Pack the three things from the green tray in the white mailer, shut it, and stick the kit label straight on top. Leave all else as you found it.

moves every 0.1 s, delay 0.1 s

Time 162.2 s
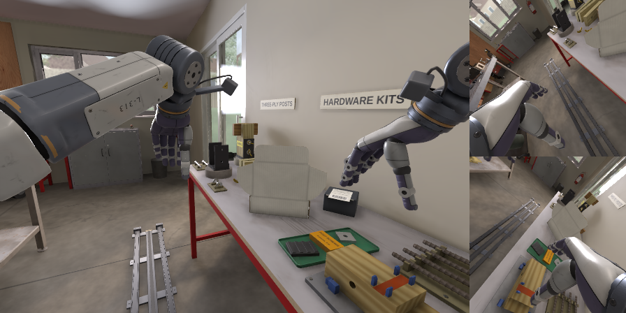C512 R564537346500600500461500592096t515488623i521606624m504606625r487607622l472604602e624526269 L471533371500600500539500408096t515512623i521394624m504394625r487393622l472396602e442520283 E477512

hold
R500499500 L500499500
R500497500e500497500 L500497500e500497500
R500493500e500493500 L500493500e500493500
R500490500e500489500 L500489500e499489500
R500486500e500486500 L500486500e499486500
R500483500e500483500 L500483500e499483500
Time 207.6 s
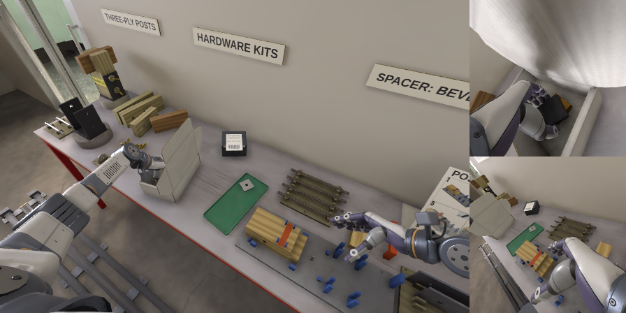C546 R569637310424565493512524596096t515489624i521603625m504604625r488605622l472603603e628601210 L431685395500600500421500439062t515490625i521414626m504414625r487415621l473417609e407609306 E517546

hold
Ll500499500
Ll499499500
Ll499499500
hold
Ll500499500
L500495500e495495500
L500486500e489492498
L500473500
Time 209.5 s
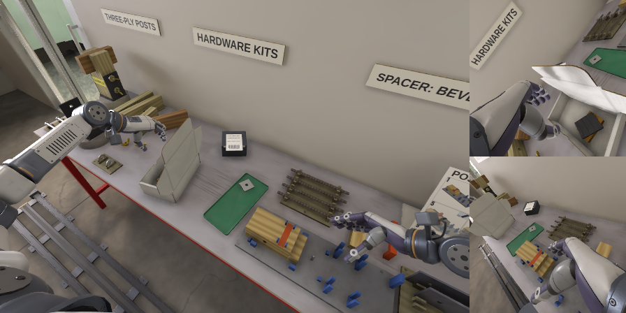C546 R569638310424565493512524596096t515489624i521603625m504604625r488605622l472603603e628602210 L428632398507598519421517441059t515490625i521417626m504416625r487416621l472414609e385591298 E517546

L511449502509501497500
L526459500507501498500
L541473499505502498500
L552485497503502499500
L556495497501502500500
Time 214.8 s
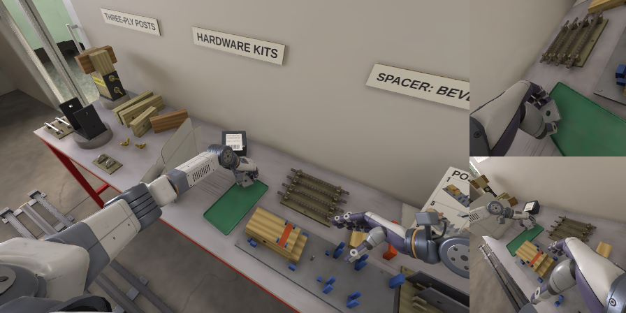C546 R569637310424565493512524596096t515489624i521603625m504604625r488605622l472603603e628601210 L513680389501600501412501453044t515482624i521424626m504424625r488428621l472427609e444614317 E517546

L478449502506499497500
L475447503506498497500
L475447503506498497500
L475447503507498497500
L475447502507498497500
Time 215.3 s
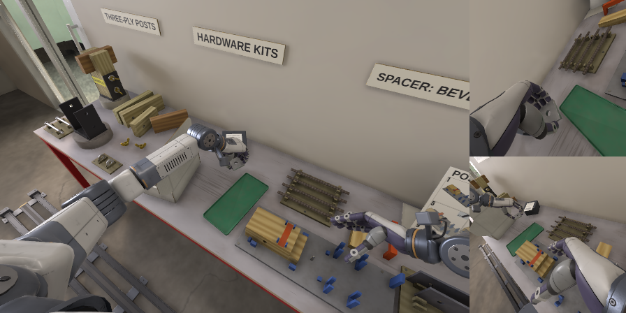C546 R569637310424565493512524596096t515489624i521603625m504604625r488605622l472603603e628601210 L502653391505599513414510451044t515482624i522424626m504424625r488428621l472427609e424610316 E517546

L476448502507498497500
L475447503507498497500
L473449504506499498500
L470451504506498498500
L464456504506498498500
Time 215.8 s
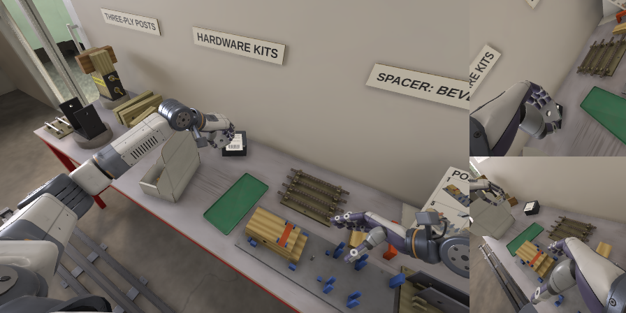C546 R569637310424565493512524596096t515489624i521603625m504604625r488605622l472603603e628601210 L489627393509596525416520450044t515482624i522424626m504424625r488428621l472427609e409602314 E517546

L457462504505498497500
L451471504503498498500
L447479505502498498500
L444487505501498499500
L442494505501498499500e471480479
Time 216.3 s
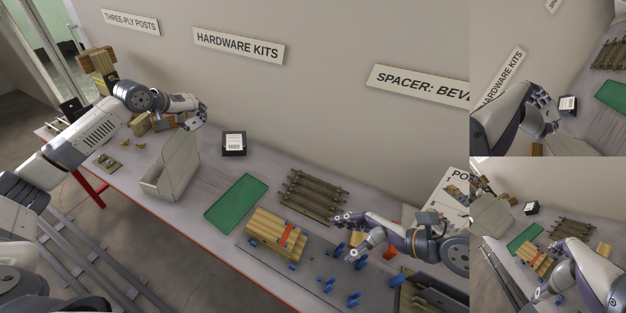C546 R569637310424565493512524596096t515489624i521603625m504604625r488605622l472603603e628601210 L466611396511594532419527448044t515482624i522424626m504424625r488428621l472427609e394593308 E517546

L443498505500498499500
L442501505499497500500
L443507505498497500500
L447515504497498501500
L459529502494498502500
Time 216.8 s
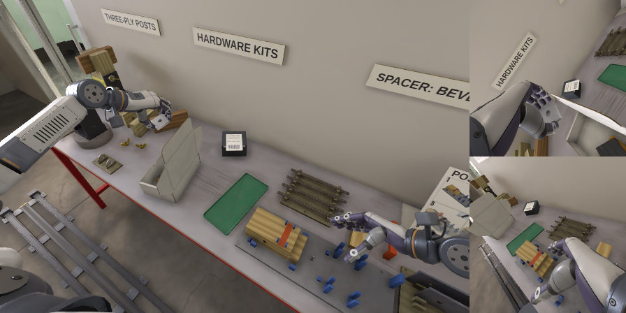C546 R569638310424565493512524596096t515489624i521603625m504604625r488605622l472603603e628602210 L437612399511594531421527445044t515482624i522424626m504424625r488428621l472427609e382585298 E517546

L474542500492499503500
L490552498490499503500
L502556496489499504500
L508556496489499504500
L509556496489500504500
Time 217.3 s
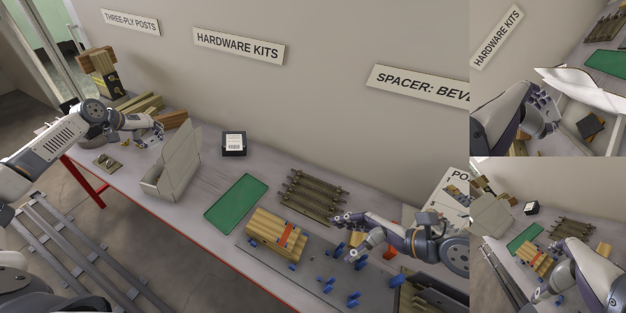C546 R569638310424565493512524596096t515489624i521603625m504604625r488605622l472603603e628602210 L428636397506599516421514440044t515482624i522424626m504424625r488428621l472427609e384590298 E517546

L508556496490500504500
L507557496491500504500
L505556497494500503500e521518509
L503556498496500502500e522518508
L501547500
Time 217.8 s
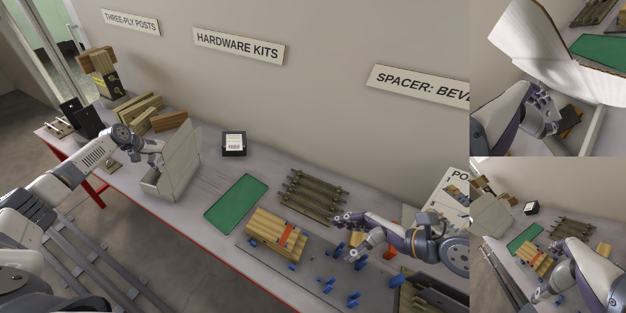C546 R569638310424565493512524596096t515489624i521603625m504604625r488605622l472603603e628601210 L431665395500600500421500439044t515482624i522424626m504424625r488428621l472427609e395600303 E517546

L501537500
L500526500
L500517500t501487498i499508499m500505499
L500509500t500496500i500503500m500502500
Lt500501500i500499500m500499500r500499500l500499500
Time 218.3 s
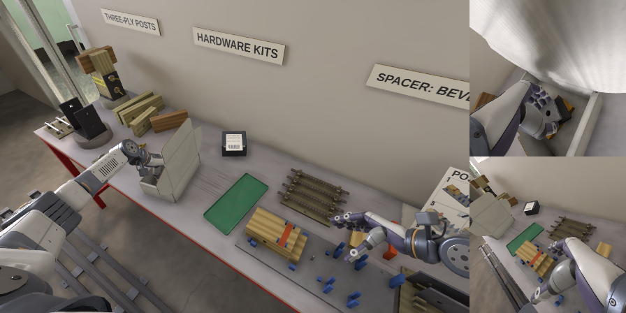C546 R569637310424565493512524596096t515489624i521603625m504604625r488605622l472603603e628601210 L432680395500600500421500439044t515483624i521424626m504424625r488428621l472427609e404607306 E517546

Lt500503500i500497500m500497500r500496500l500496500
Lt500504500i500495500m500494500r500494500l500494500
Lt500505500i500495500r500489501l500490500
Lt500503500i500497500m500497500r500491501
Lr500495501
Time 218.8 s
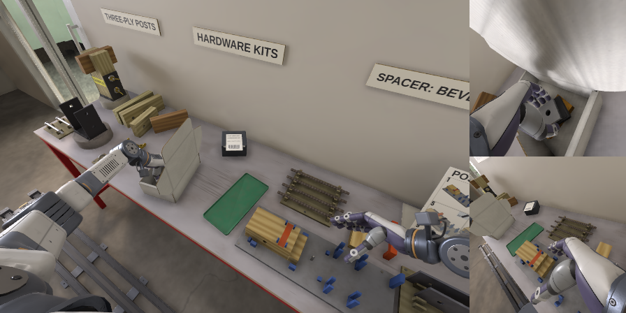C546 R569637310424565493512524596096t515489624i521603625m504604625r488605622l472603603e628601210 L431681395500600500421500439055t515488624i521418626m504418626r488420621l472419609e404607306 E517546

Lr499500500
hold
L500500500
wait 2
L500490500
L500479500t500494500i500505500m500506500r500506500l500506500
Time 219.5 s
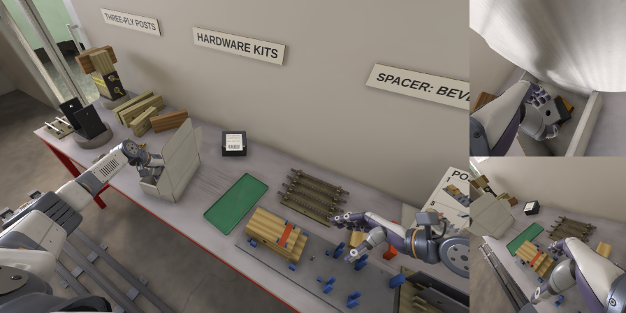C546 R569637310424565493512524596096t515489624i521603625m504604625r488605622l472603603e628601210 L432681395500600500421500439056t515489624i521418626m504418626r487418621l472416609e404607306 E517546

L499466500t500488500i500511500m500512500r500512500l500512500
L499457500t500488500i500512500m500512500r500512500l500512500
L498448502t500489500i500513500m500513500r500512500l500512500
L498444504t500491500i500507500m500506500r500505500l501505500
L498443505t500497500i500506500m500506500r500505500l501505500e485476503
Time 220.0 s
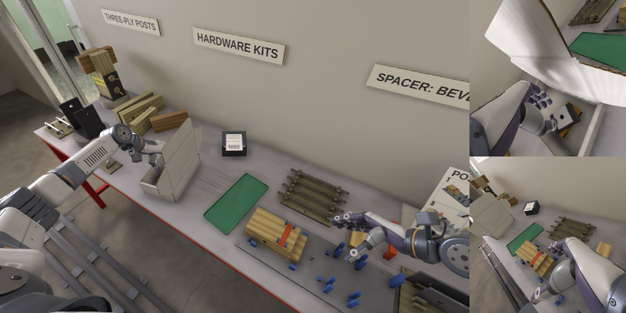C546 R569637310424565493512524596096t515489624i521603625m504604625r488605622l472603603e628602210 L431660395499600500421500439028t515475625i521432626m504433626r487432621l472431609e396600304 E517546

L497444505t500496500e487476504
L497446504t500498499i500504499m500502499l500502500e490477505
L497449504t501492498i499505498m500503499
L498459504t500499500i499500500m500500499
L499472503i500498500m500500501
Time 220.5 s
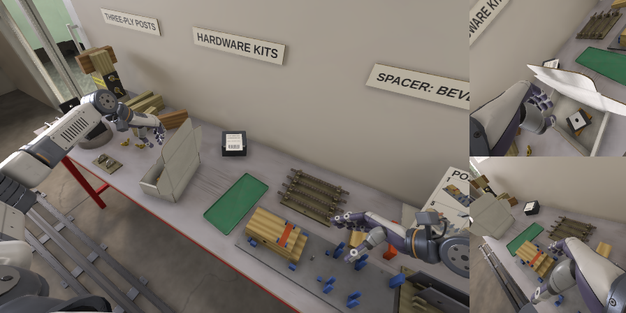C546 R569637310424565493512524596096t515489624i521603625m504604625r488605622l472603603e628601210 L430633398499600500421500439015t515468623i521439625m504437625r487436621l473434609e390589306 E517546

L499485502m500499501
hold
hold
hold
hold
B500501499
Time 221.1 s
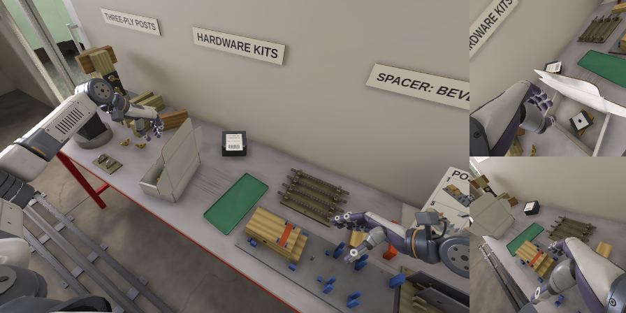C546 R569637310424565493512524596096t515489624i521603625m504604625r488605622l472603603e628601210 L429628398500600500421500439019t515470624i521436625m504437626r487436621l472434609e390587307 E517546

B501506498
L500500500 B503512495
B505519492
B507526489
B508532487
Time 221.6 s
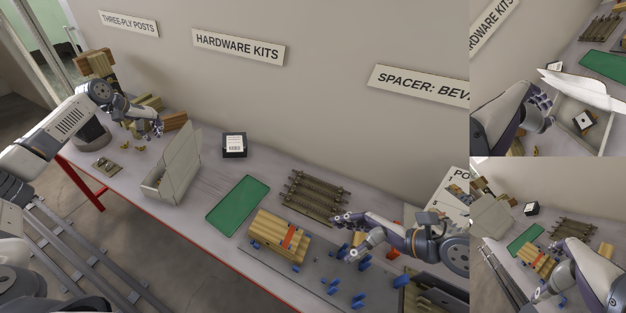C546 R569637310424565494512524596096t515489624i521603625m504604625r488605622l472603603e629601211 L429627398499600500421500439019t515470624i521436625m504437626r487436621l472434609e390587306 E517546

B509538484
B510543482
B510548480
B510553478
B511557476
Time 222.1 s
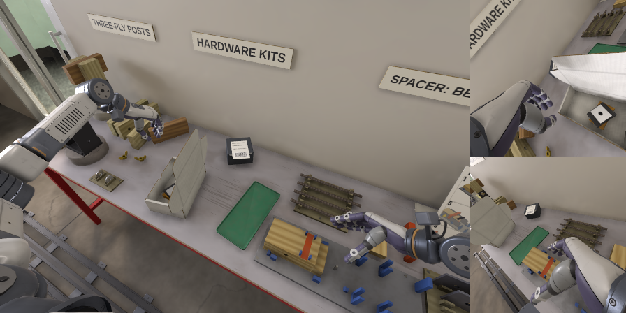C546 R569637310424565493512524596096t515489624i521603625m504604625r488605622l472603603e631601210 L429627398499600500421500439019t515470624i521436625m504437626r487436621l472434609e391587305 E517546

B510561475
B509565474
B509568472
B507570471
B506571471
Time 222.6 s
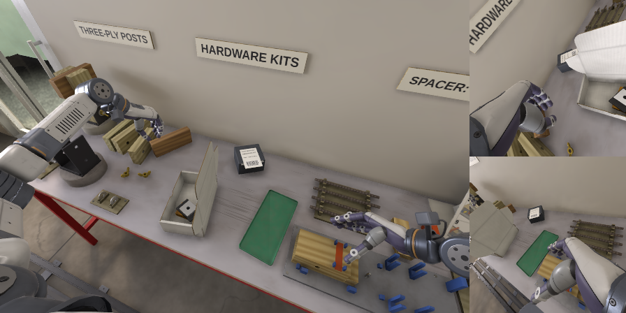C546 R569637310424565493512524596096t515489624i521603625m504604625r488605622l472603603e632601210 L429627398499600500421500439019t515470624i521436625m504437626r487436621l472434609e392587305 E517546

B505572471
B502571471
B500571472
B500568473
B499566473
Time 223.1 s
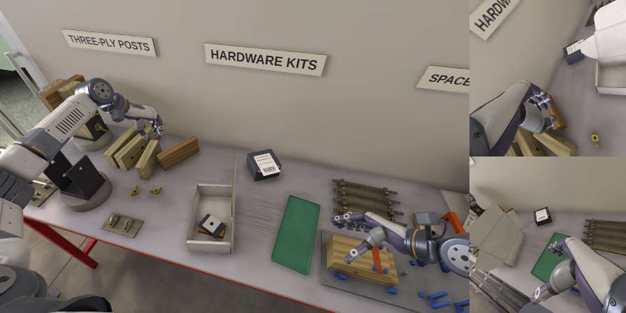C546 R569637310424565493512524596096t515489624i521603625m504604625r488605622l472603603e632601211 L429628398500600500421500439019t515470624i521436625m504437626r487436621l472434609e393587305 E517546

B496563474
B495559476
B496556477
B495551479
B493546481
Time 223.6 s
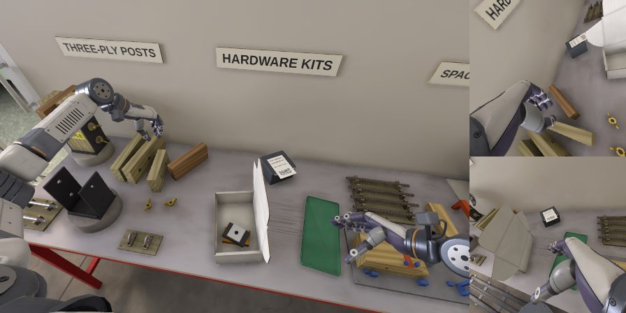C546 R569637310424565494512524596096t515489624i521603625m504604625r488605622l472603603e632601211 L430627398500600500421500439019t515470624i521436625m504437626r487436621l472434609e392587306 E517546

B494540483
B495534486
B495528488
B496521491
B498515494
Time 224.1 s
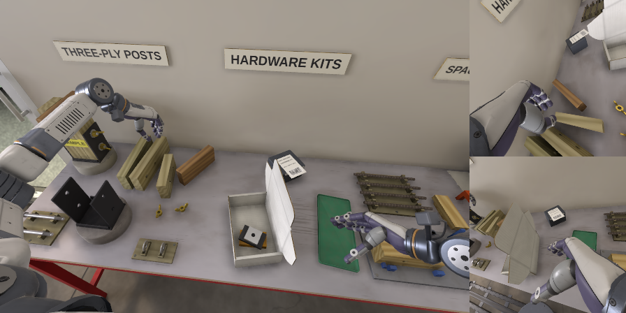C546 R570637310424565493512524596096t515489624i521603625m504604625r488605622l472603603e630601211 L430628398500600500421500439019t515470624i521436625m504437626r487436621l472434609e391587307 E517546

B499508497
hold
hold
R498501499 L513499498499502500500
R494502499 L525500497498504499500
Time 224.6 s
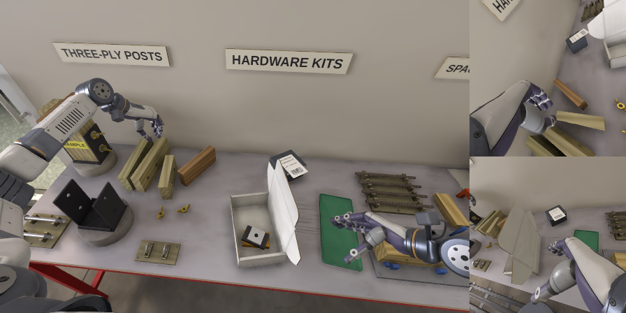C546 R569637310424565493512524596096t515489624i521603625m504604625r488605622l472603603e628601210 L430627398500600500421500439019t515470624i521436625m504437626r487436621l472434609e390587307 E517546

R491503499 L540502495497506499500
R492503499 L550502493496508498500
R492503498 L558501492496509498500
R491504497 L560501492496509498500
R488505497 L560501491496509498500
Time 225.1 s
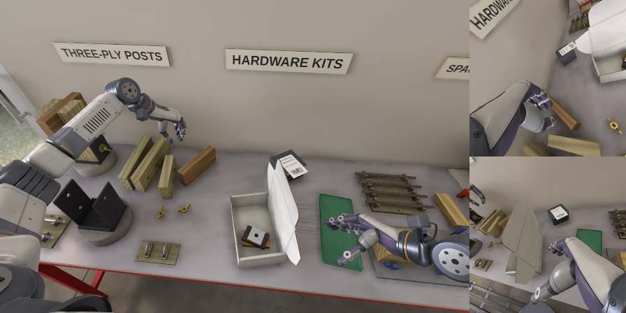C546 R565639309424565493512524596096t515489624i521603625m504604625r488605622l472603603e628603210 L453628395502600494414498449019t515470624i521436625m504437626r487436621l472434609e398590313 E517546

R485505497 L559501491496509498500
R484505497 L558501492496509498500
R485505497 L559502492495510498500
R486506498500499500500 L560502492495510498500e538501518
R488507498 L559501492496509498500
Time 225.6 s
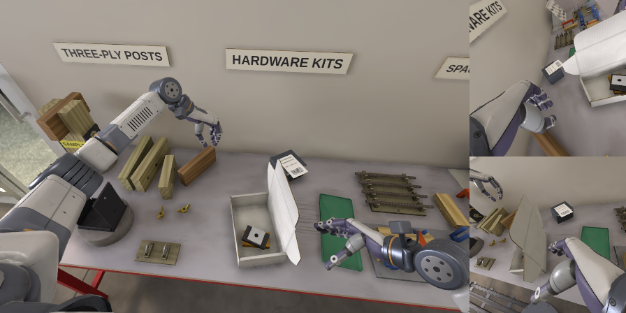C546 R558641308424565493512524596096t515489624i521603625m504604625r488605622l472603603e625607211 L483629390503599485406498465019t515470624i521436625m504437626r487436621l472434609e414594322 E517546

R488508499 L559501492496509498500
R488508499 L559501491496509498500
R489508499 L560502491496509498500
R491508499 L559503492496508498500
R494507499 L556509491497507499500
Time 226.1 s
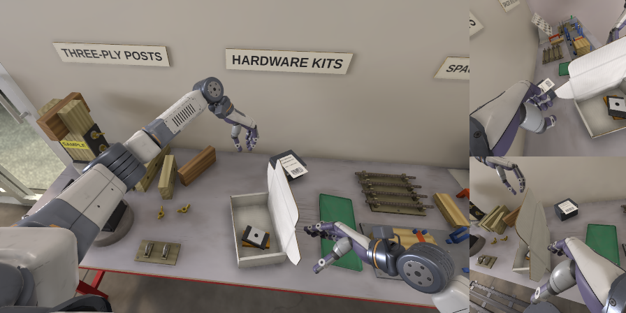C546 R552645307424565493511524596096t515489624i521603625m504604625r488605622l472603603e622611212 L513630385503597478402499480019t515470624i521436625m504437626r487436621l472434609e437594329 E517546

R496506500 L551515490498506499500
R497506500 L538518492
R496505500 L524516494
R497503500 L511510497
hold
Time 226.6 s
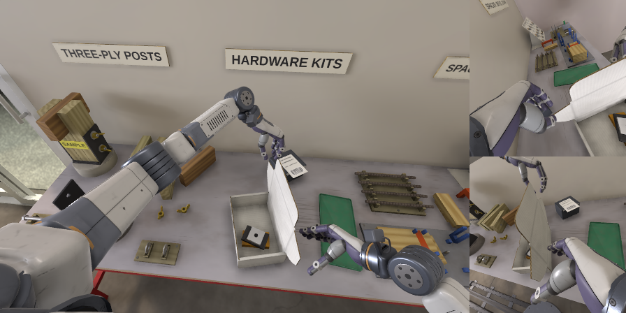C546 R550648307424565493511524596096t515489624i521603625m504604625r488605622l472603603e620613212 L533637381503597475401499487019t515470624i521436625m504437626r487436621l472434609e456593330 E517546

hold
hold
hold
R497504502 L500506499
R494507505 L500512497
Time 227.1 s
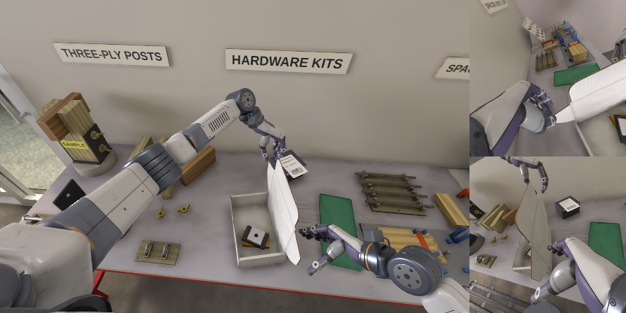C546 R550649307424565493511524596096t515489624i521603625m504604625r488605622l472603603e620613212 L534637381503597475401500487019t515470624i521436625m504437626r487436621l472434609e457594330 E517546

R492509507 L499517496
R492509508 L499517497
R492509507 L500516497
R493508506 L500514496
R496505503 L500508497
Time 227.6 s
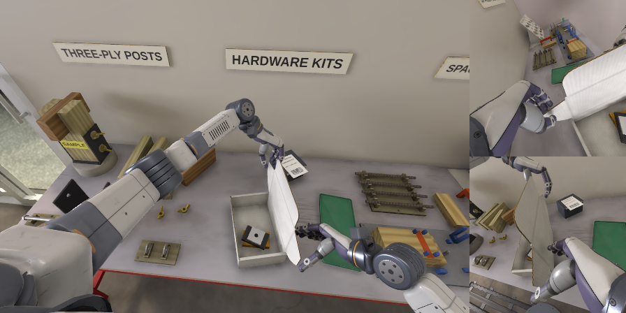C546 R546653310424565493511524596096t515489624i521603625m504604625r488605622l472603603e616618215 L534645379503597475401500487019t515470624i521436625m504437626r487436621l472434609e457597328 E517546

hold
L500500500
Lt500495500i500503500m500506499r500505500l500505500
hold
Lt500495500i500504501m500506500r500505500l500505500
Lt500495500i500504500m500505500r500505500l500505500
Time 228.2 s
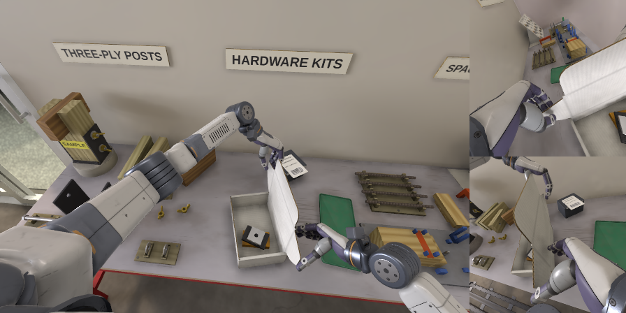C546 R545654311424565493511524596096t515489624i521603625m504604625r488605622l472603603e615619216 L533647379503597475401500487012t515467624i521438625m504441625r487439621l472438609e457598328 E517546

Lt500496500i500505500m500504500r500505500l500505500
Lt500496500i500506500m500505500r500505500l500505500
Lt500495500i500505500m500505500r500505500l500505500
Lt500498500i500505500m500500499
Lt500494498i500503499m500502499r500505500l500505500
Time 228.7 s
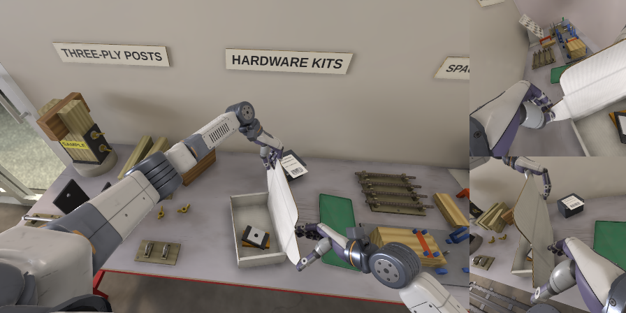C546 R545654311424565493511524596096t515489624i521603625m504604625r488605622l472603603e615619216 L533646379503597475401500487001t515462625i521445626m504446626r487446622l472445609e457598328 E517546

Lt502483493i499507496m500505497
Lt503474488i499512494m501508496
Lt503473487i499513494m501508496r501505498
Li499514494m501509496
R499500502500502501500
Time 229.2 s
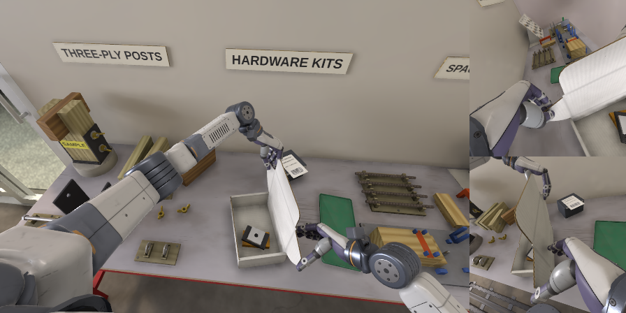C546 R545654311424565493511524596096t515489624i521603625m504604625r488605622l472603603e615619216 L533647379503597475401500487000t516459624i522446625m504447625r487450622l472450609e457598327 E517546

R498500503500503501500
R498500502500504500500
R498500501500505500500
R496500499500507500500
R495500499500508500500
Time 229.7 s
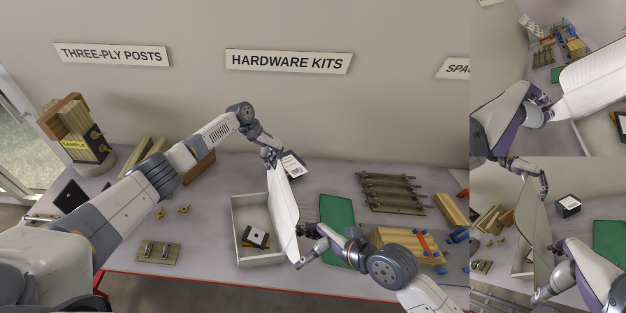C546 R544654312424565497516524596096t514488623i521603625m504604625r488605622l472603603e613620215 L533647379503597475401500487000t516459624i522446625m504447625r487451622l472450609e457598327 E517546

R495500499500510500500t501502501
R495500500500512500500
R494500501499512500500t502504501
R495499501499512500500t502505502 L500500499499499500500
R495499502499511500500t503507503 L499500499499497500500
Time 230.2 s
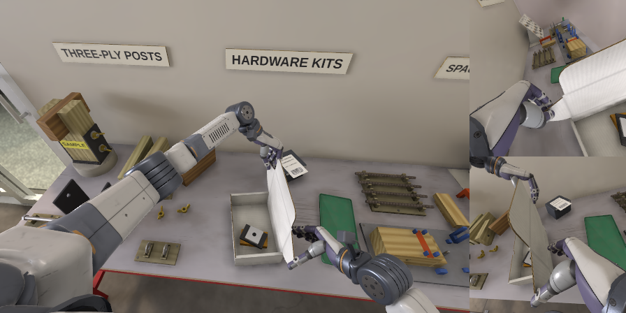C546 R542654312424564510533525591096t514485622i521603625m504604625r488605622l472603603e606625210 L533647379503597475401500487000t516459624i522447625m504447625r487451622l472450609e457598328 E517546

R495499502499511500500t504509504 L498500498499495500500
R495499502499510500500t505510503 L498500498500494500500r502504498e488503499
R495499502499510500500t504507503i500501500r500496500l500497502 L498500497500493500500
R496499502499509500500t504511504i500497501m500498500r500494500l500496502 L497500497499492500500
R497499503499509500500t504507503i500499500m500499500r500496500l500498501 L497500496499490500500
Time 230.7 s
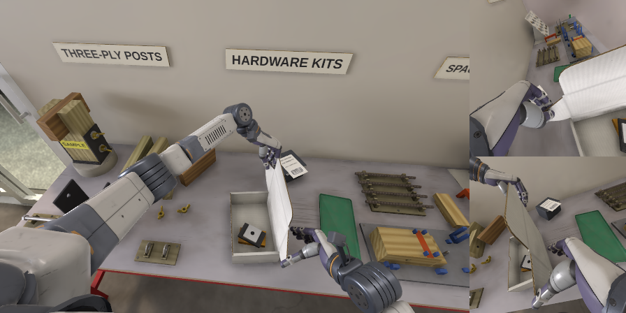C546 R540654313427564522548526584096t511484621i521603625m504604625r488604622l472603603e596631205 L532647379505597476402500478000t516459624i522446625m504447625r488451622l472450609e453600327 E517546

R498499504499508500500r500503500l500502499 L497500496499489500500
R498499504499507500500t506508503r500504500 L497500495500488500500
R498499504499507500500t508510504i500504499 L495500495500487500500
R497499504499506500500t508511504i500504499m500499500 L495500494500486500500
R497500504499506499500t508511504l500499500 L495500495499484500500
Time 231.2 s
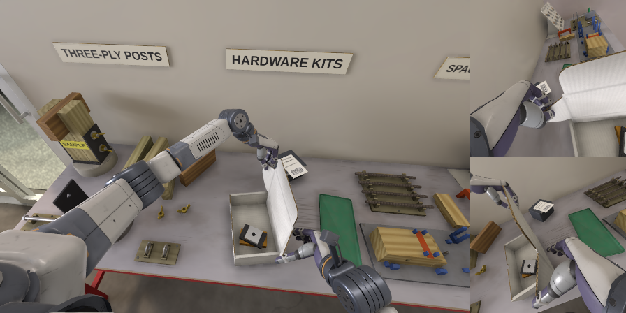C546 R539654314430565531558527576096t512486622i521599626m504603625r488603622l472603603e587635204 L530647378510597477408500460000t516459624i522446625m504447625r488451621l472450609e445604325 E517546

R497500503499506499500t504503501i500502499r500497500l500497501 L495500495499483500500
R497500503498506500500t501502501i501500500r500499500l500499500 L495500495500482500500
R498501503498505500500t499501500i500502499r500497500l500499501 L494500495500482500500
R498501503499505500500t499506501i500501500m500498500r500496500l500498502 L494501494500481500500
R498501503499505500500t500510502i500499500m500497500 L495501494500481500500
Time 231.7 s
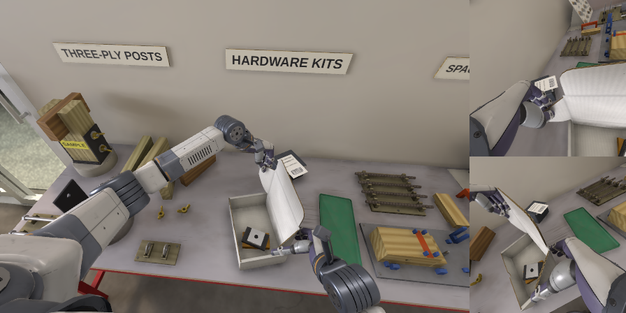C546 R537654316434565536566528570094t515492624i521600626m504603625r488602622l472601604e580637204 L528647376516597481424500436000t516459624i522446625m504447626r488451622l472450609e436608321 E517546

R498500503499504500500t500499500i500501499m500499500r500502500l500501500 L496501493499481500500
R498500503499503500500t501499500r500502500l500501499 L496501494499481499500
R499501504499503501500t501496499r500503500l500502499 L496501494500480500500t502475489m500510495
R499501504i500501500 L496500493500479500500
R500500505500502501500i500499500l500502499 L497500492500479500500
